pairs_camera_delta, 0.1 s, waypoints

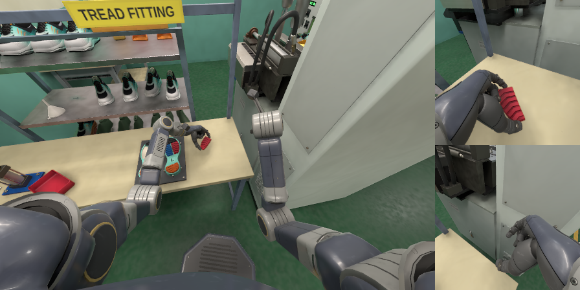R 172 -67 596, -23 18 96, 89 -35 28, 32, tips 15 14 124, 15 80 126, 6 43 74, -10 40 66, -22 39 59. L -71 -17 782, 47 71 53, -49 71 -51, 52, tips 15 -1 124, 15 -92 125, 6 -44 72, -10 -40 65, -21 -39 58. Base. Camera 1504, 0 -61 -79

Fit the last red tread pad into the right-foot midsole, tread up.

R: position x=-1 y=+0 z=+0 grip=+1 thumb thumb_x=+0 thumb_y=+1 thumb_z=+0 index index_x=+0 index_y=+0 index_z=+0 middle middle_x=+0 middle_y=+0 middle_z=-1 ring ring_x=+0 ring_y=+0 ring_z=+0 little little_x=+0 little_y=+0 little_z=+0 | L: position x=-29 y=+0 z=-6 rotation rx=+0.2 ry=-1.1 rz=-1.3 grip=-2 thumb thumb_x=+0 thumb_y=-1 thumb_z=+0 index index_x=+0 index_y=+0 index_z=+0 middle middle_x=+0 middle_y=+0 middle_z=+0 ring ring_x=+0 ring_y=+0 ring_z=+0 little little_x=+0 little_y=+0 little_z=+0 | base forward=+0 left=+0 turn_left=+0.0
